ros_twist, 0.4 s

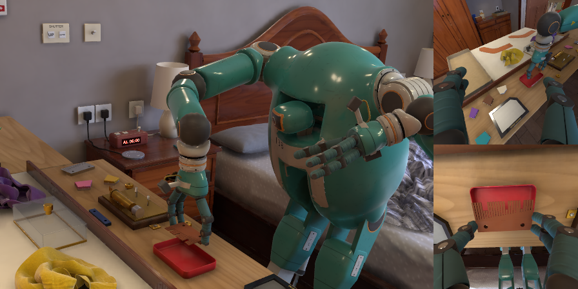R 531 65 78, -1 1 -100, 0 -100 -1, 91, tips 0 -57 146, 12 51 147, -12 51 146. L 445 310 306, 76 -50 -41, -60 -78 -17, 126, tips 0 75 145, 12 -74 147, -12 -74 147. Base. Camera 1176 919 630, -61 -73 -31, -78 62 7

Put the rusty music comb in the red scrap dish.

right_twist: {linear: {x: 0.001, y: 0.013, z: -0.028}, angular: {x: 0.00, y: 0.00, z: 0.00}}
right_gripper: {position: 0.076}
right_thumb: {thumb_x: 0.000, thumb_y: 0.000, thumb_z: 0.000}
right_index: {index_x: 0.000, index_y: 0.000, index_z: 0.000}
right_middle: {middle_x: 0.000, middle_y: 0.000, middle_z: 0.000}
left_twist: {linear: {x: 0.000, y: 0.000, z: 0.000}, angular: {x: 0.00, y: 0.00, z: 0.00}}
left_gripper: {position: 0.126}
left_thumb: {thumb_x: 0.000, thumb_y: 0.000, thumb_z: 0.000}
left_index: {index_x: 0.000, index_y: 0.000, index_z: 0.000}
left_middle: {middle_x: 0.000, middle_y: 0.000, middle_z: 0.000}
cmd_vel: {linear: {x: 0.000, y: 0.000}, angular: {z: 0.000}}
